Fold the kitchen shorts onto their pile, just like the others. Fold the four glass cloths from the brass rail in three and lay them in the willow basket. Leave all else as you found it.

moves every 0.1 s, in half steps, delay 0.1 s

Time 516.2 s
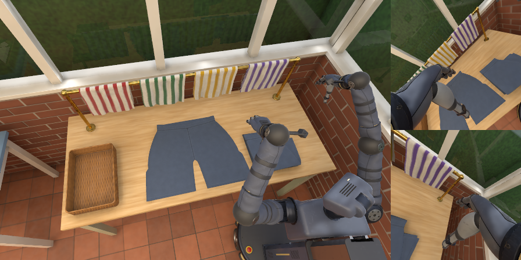C560 R668714429500600500498500600096t515488623i521606624m504606625r487607622l472604602e705718357 L572701359500600500502500400096t515512623i521394624m504394625r487393622l472396602e552710284

hold
R500496500 L500496500
R500488500e500488500 L500488500e500488500
R500476498e504476502 L500476500e500476500
R502464500e502464502 L502464500e500464500
R500454500e489456495 L502456498e502458502
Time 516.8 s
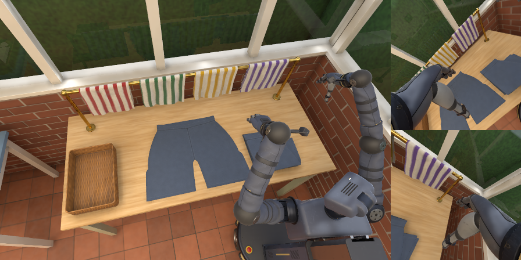C560 R668708429500600500498500600096t515488623i521606624m504606625r487607622l472604602e704714357 L573695359500600500502500400096t515512623i521394624m504394625r487393622l472396602e552706284

R498446500e472450487 L500448500e506452503
R500450500e483454492 L498452500e504454502
R500454500e492456497 L500454500e502456502
R502458502e498458500 L502456500e500458500
R500458500e498458498 L502456500e500458500
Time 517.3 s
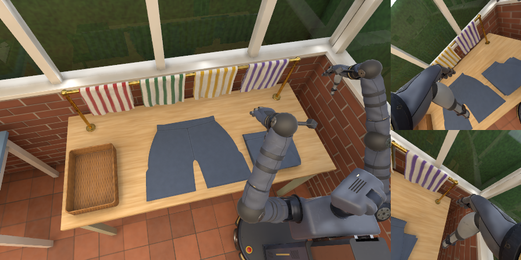C560 R668695429500600500498500600096t515488623i521606624m504606625r487607622l472604602e700701355 L573682359500600500502500400096t515512623i521394624m504394625r487393622l472396602e553693285

R500460500e506460503 L500460498e498460498
R500458500e506458503 L500460498e498460498
R502458500e506458503 L500460500e498458498
R500456500e494456497 L500456502e502456502
R500458500e494458497 L500456500e502458502
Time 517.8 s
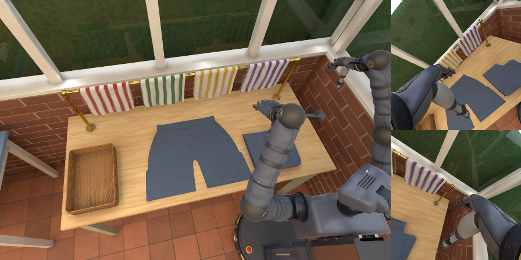C560 R668684429500600500498500600096t515488623i521606624m504606625r487607622l472604602e701690355 L572671359500600500502500400096t515512623i521394624m504394625r487393622l472396602e553682285

R500458500e500460500 L500460500e500460500
R500460500e506460503 L500460498e498460498
R500460500e504458502 L502458500e498458500
R502458500e502458502 L502458500e500458500
R502460500e509460505 L500462500e498460498
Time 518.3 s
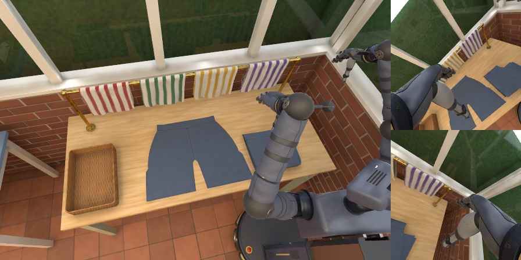C560 R668674429500600500498500600096t515488623i521606624m504606625r487607622l472604602e701679355 L573661359500600500502500400096t515512623i521394624m504394625r487393622l472396602e553671285

R500470500e526464513 L500470500e493464495
R500480500e526476511 L500480500e494476497
hold
hold
hold
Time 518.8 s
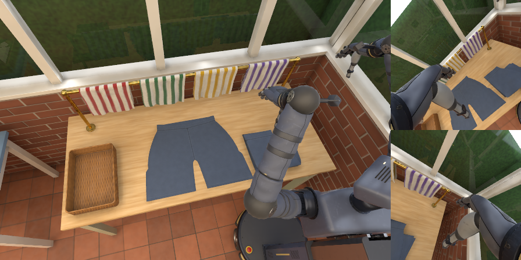C560 R668669429500600500498500600096t515488623i521606624m504606625r487607622l472604602e705674357 L573656359500600500502500400096t515512623i521394624m504394625r487393622l472396602e552666284

hold
hold
hold
R498500500500500502500
R492502503500500504500
R487504506501500510500
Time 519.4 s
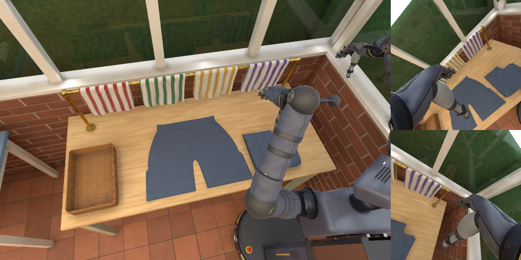C560 R667669429499600500498500600096t515488623i521606624m504606625r487607622l472604602e705674357 L573656359500600500502500400096t515512623i521394624m504394625r487393622l472396602e552666284

R479504509502500514500
R475506511500500520500
R467506512501500526500
R461504513500500530500
R453504512498500536500e515510510
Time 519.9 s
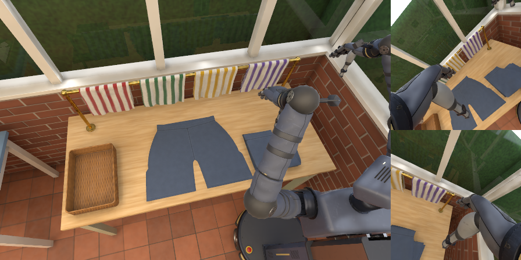C560 R660671432482598501498499600096t515488623i521606624m504606625r487607622l472604602e707677360 L572656359500600500502500400096t515512623i521394624m504394625r487393622l472396602e552666284

R447502508495500543500e522512513
R446498506492502549500e526518517
R442494503488502554500e526524519
R441488499485502558500e527526521
R443482495479502563500e529530521
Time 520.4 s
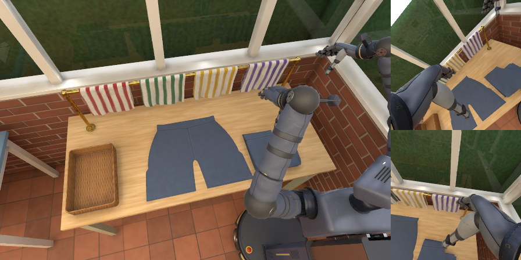C560 R643670434442581495499505600096t515488623i521606624m504606625r487607622l472604602e713682365 L573656359500600500502500400096t515512623i521394624m504394625r487393622l472396602e552665284

R446474488472502568500e531532520
R454466483464502573500e533532522
R463456480457502576500e535536520
R473450479449500579500e537540520
R487444479441498580500e537542520
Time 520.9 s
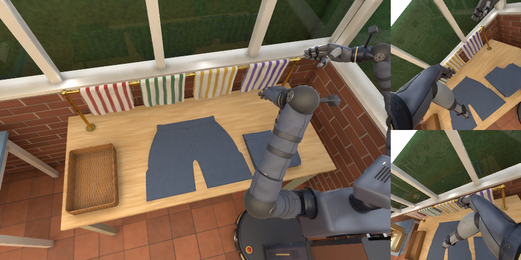C560 R629659429405525480489533594096t515488623i521606624m504606625r487607622l472604602e722691370 L572656359500600500502500400096t515512623i521394624m504394625r487393622l472396602e552666284

R504442481433494581500e539546520
R518440486427490581500e540548515
R535440490419486580500e540548513
R552442496411482581500e540550511
R565450506405476582500e541552507
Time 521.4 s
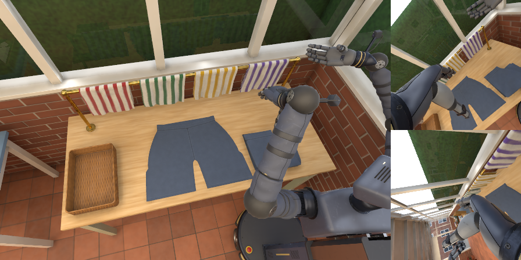C560 R635637426425434490439562549096t515488623i521606624m504606625r487607622l472604602e732703374 L572656359500600500502500400096t515512623i521394624m504394625r487393622l472396602e552666284

R576460515399468585500e537552508
R586472526393462585500
R585486534391456584500
R575500539397456579500
R562514543404458570500
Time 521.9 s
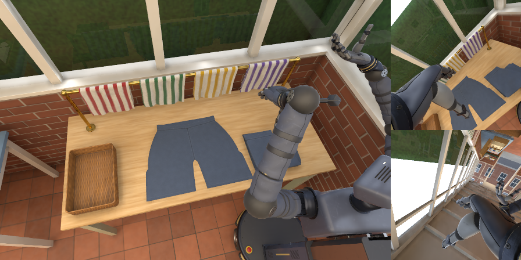C560 R657630434477416549403516483096t515488623i521606624m504606625r487607622l472604602e741715375 L573656359500600500502500400096t515512623i521394624m504394625r487393622l472396602e552665284

R545526543409460563500
R531534543414462557500e508520499
R517542538419464550500e500516502
R504550532421466546500
R495554525422468542500
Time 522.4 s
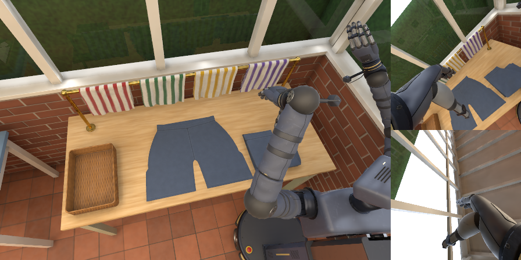C560 R666643448483475595428437470096t515488623i521606624m504606625r487607622l472604602e744719374 L572656359500600500502500400096t515512623i521394624m504394625r487393622l472396602e552666284

R486562518422468536500e502504500
R481574508417468532500
R478594501413470529500
R483616494406476523500
R495634491407486515500
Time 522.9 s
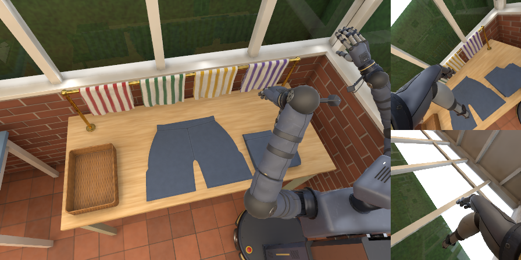C560 R661665450458533585453413510096t515488623i521606624m504606625r487607622l472604602e745722374 L572656359500600500502500400096t515512623i521394624m504394625r487393622l472396602e552666284

R511644491416498504500
R529644490425510497500e516534496
R543638491434518490500e517534494
R553632490444524487500e523530489
R561624489450528484500e521530489
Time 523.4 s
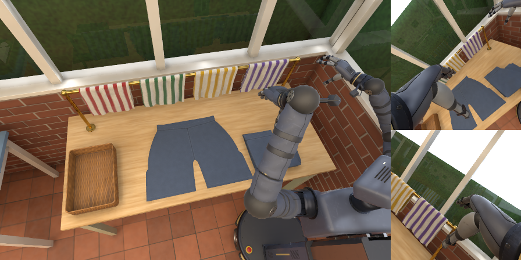C560 R667704445461580546458440568096t515488623i521606624m504606625r487607622l472604602e751731372 L572656359500600500502500400096t515512623i521394624m504394625r487393622l472396602e552666284

R565612486456530483500e519528490
R567600484462530482500e517526490
R566592482466530484500e521522487
R564580480470530485500e519520488
R560570479474528485500e513518490
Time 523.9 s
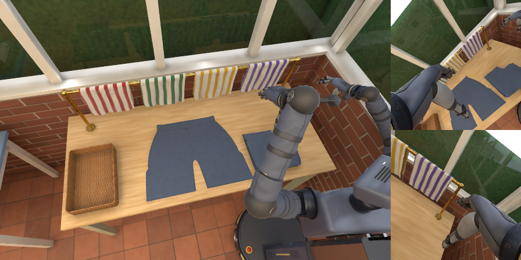C560 R686733440482596521476475594096t515488623i521606624m504606625r487607622l472604602e756738369 L572656359500600500502500400096t515512623i521394624m504394625r487393622l472396602e552666284

R554560477478526487500e511520491
R546550478480524486500e507516493
R540542481484522488500
R534534482487518492500
R528526484489514493500
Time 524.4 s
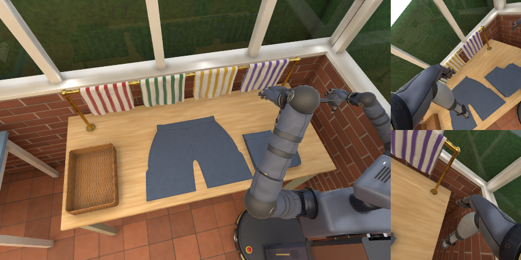C560 R699748434496600505496494600096t515488623i521606624m504606625r487607622l472604602e759742366 L572656359500600500502500400096t515512623i521394624m504394625r487393622l472396602e552666284

R523518489491510493500
R515512492495508495500
R507506495
hold
hold
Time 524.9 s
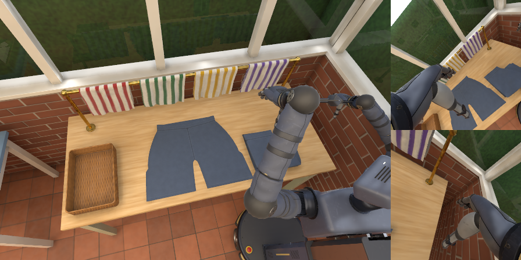C560 R704752431500600500504500600096t515488623i521606624m504606625r487607622l472604602e760743365 L572656359500600500502500400096t515512623i521394624m504394625r487393622l472396602e552666284

hold
L498500500
L490504499
L477510497502500498500
L465514494
L451522494503502496500
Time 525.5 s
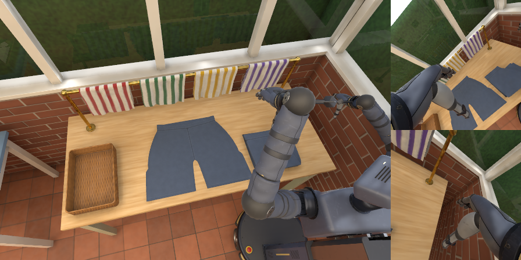C560 R704752431500600500504500600096t515488623i521606624m504606625r487607622l472604602e760743365 L567658358501600501502501400096t515512623i521394624m504394625r487393622l472396602e549668283

L441530495503502496500e464538486
L433540498503504496500e460546485
L429548498505506493500e452556488
L428560503505508493500e447570492
L430572506505510495500e447578498
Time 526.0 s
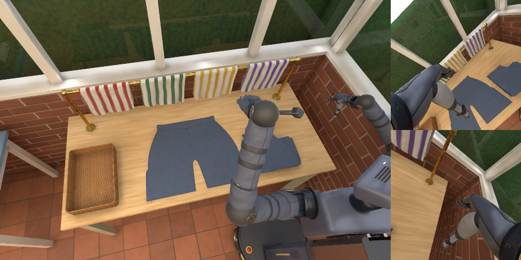C560 R704752431500600500504500600096t515488623i521606624m504606625r487607622l472604602e760743365 L549672358507600505496505400096t515512623i521394624m504394625r487393622l472396602e537682280

L435582514505512495500e448584504
L447590525505516495500e449592514
L462596533505520495500e453598526
L479600543506526497500e460602535
L499600555508530499500e468600548
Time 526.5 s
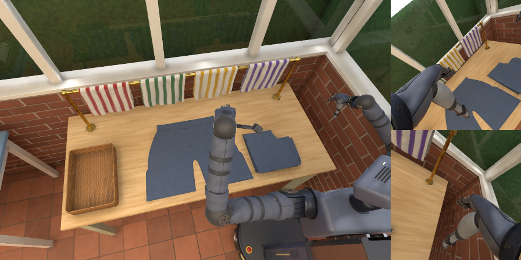C560 R704752431500600500504500600096t515488623i521606624m504606625r487607622l472604602e760743365 L538697367513599509478512403096t515512623i521394624m504394625r487393622l472396602e524708286

L518604566508534503500e475600561
L540610578511544511500e484598570
Re502500500 L561624591515556520500e495594579
L582636599516564528500e505588588
L602632594515568526500e515578591
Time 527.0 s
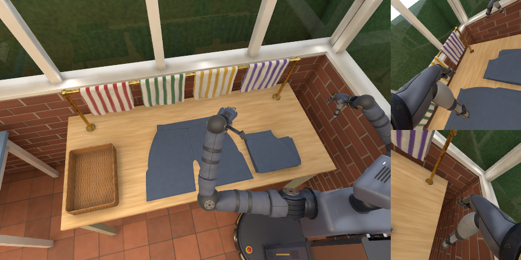C560 R704752431500600500504500600096t515488623i521606624m504606625r487607622l472604602e761743365 L553730390503599516433514427096t515512623i521394624m504394625r487393622l472396602e521734305

L617616581510562515500e525570594
Re496506500 L624592560500550504500e534558595
L624568543492540497500e540544594
L623550532488534497500e543528589
L618536524488530499500e547518585
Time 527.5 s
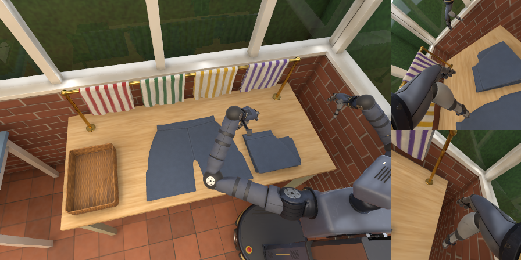C560 R704752431500600500504500600096t515488623i521606624m504606625r487607622l472604602e760743366 L583750403506599512410510458096t515512623i521394624m504394625r487393622l472396602e530748331

L611528515488528501500e548508579
L602522508490526503500e544502567
L589516503493522505500e541498557
L574512499495520507500e538494550
L560510497497516506500e533492540
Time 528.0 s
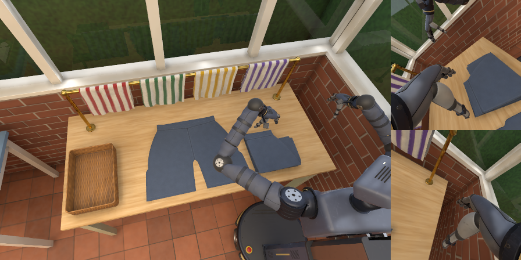C560 R704752431500600500504500600096t515488623i521606624m504606625r487607622l472604602e760743366 L611756405502600501402502481096t515512623i521394624m504394625r487393622l472396602e542748349

L546506496497512504500e523494527
L530504496498508504500
L516502498
hold
hold
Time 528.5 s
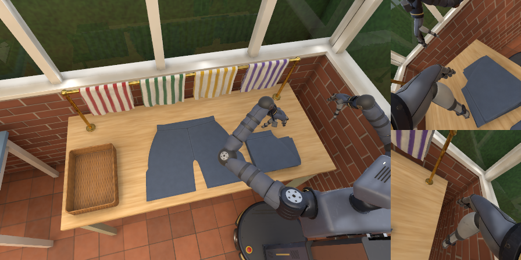C560 R704752431500600500504500600096t515488623i521606624m504606625r487607622l472604602e760743366 L616757404500600500401500486096t515512623i521394624m504394625r487393622l472396602e546747353

hold
B500500502
B500500507
B500500515
B500500523
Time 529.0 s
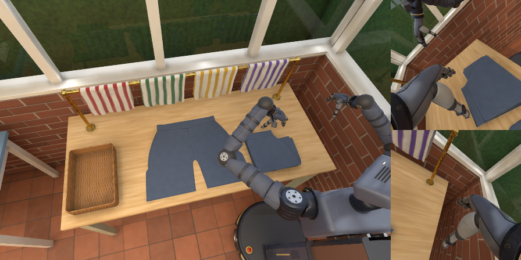C560 R701752432500600500502500600096t515488623i521606624m504606625r487607622l472604602e758743368 L614756404500600500401500484096t515512623i521394624m504394625r487393622l472396602e545747351

R496500500 L496500498 B500500529
B500500535
B500500541
B500500548
R498498498 B500500554
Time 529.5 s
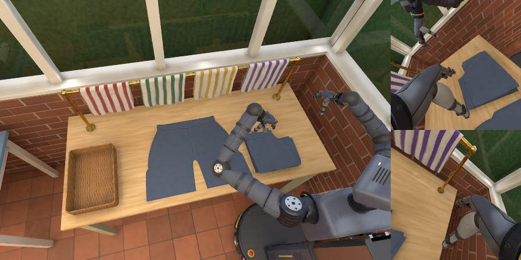C560 R676752437500600500486500599096t515488623i521606624m504606625r487607622l472604602e745743380 L594757395500600500405500468096t515512623i521394624m504394625r487393622l472396602e536747334

L498500498 B500500559
B500500563
R498500500 B500500568
B500500572
B500500576
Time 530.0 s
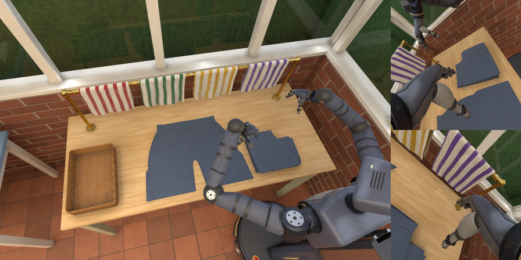C560 R640752437500600500464500593096t515488623i521606624m504606625r487607622l472604602e717743398 L570757377500600500414500448096t515512623i521394624m504394625r487393622l472396602e526747303

B500500579
L500498498 B500500581
R500498498 B500500583
B500500585
B500500586
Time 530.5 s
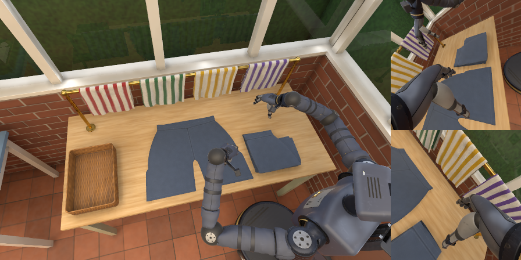C560 R589752421500600500435500576096t515488623i521606624m504606625r487607622l472604602e679743410 L543756342500600500436500423096t515512623i521394624m504394625r487393622l472396602e525747261

L500500498 B500500586
B500500586
B500500585
B500500583
B500500581
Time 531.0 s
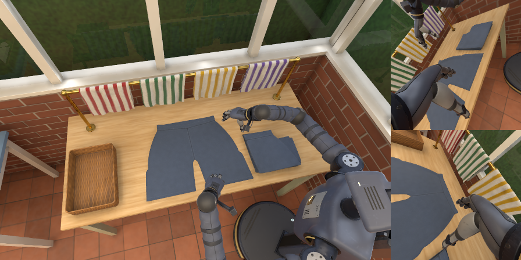C560 R548752392500600500415500552096t515488623i521606624m504606625r487607622l472604602e637743410 L529756302500600500464500407096t515512623i521394624m504394625r487393622l472396602e537747220

B500500579
B500500575
B500500571
B500500567
R502500502 L500500502 B500500563
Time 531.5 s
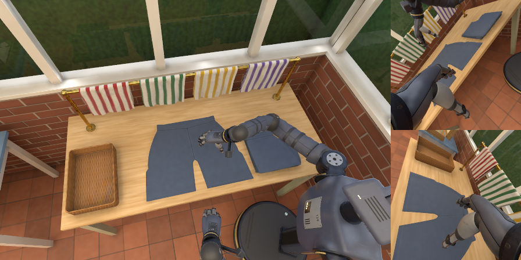C560 R524752361500600500405500530096t515488623i521606624m504606625r487607622l472604602e602743398 L527757270500600500487500401096t515512623i521394624m504394625r487393622l472396602e558747189

B500500558
B500500552
L500498502 B500500546
B500500540
B500500534
